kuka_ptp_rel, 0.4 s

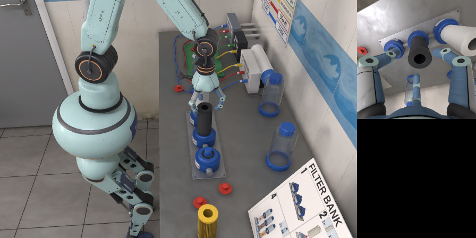R joints 13 10 126 2 37 -56, 353 -81 202, 0 0 -100, 75 66 0, 78, tips 0 -47 146, 40 23 147, -40 24 146. Torso joints 291. Base. Camera 248 -941 931, 1 74 -68, 100 -4 -3

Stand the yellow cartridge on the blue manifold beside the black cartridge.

PTP_REL {A1 12.64, A2 0.64, A3 -5.17, A4 2.26, A5 5.22, A6 -10.25}
GRIP(84.3)
SET_thumb({thumb_x 0.0, thumb_y 1.4, thumb_z 0.2})
SET_index({index_x -0.9, index_y -0.5, index_z 0.2})
SET_middle({middle_x 0.3, middle_y -1.1, middle_z 0.3})
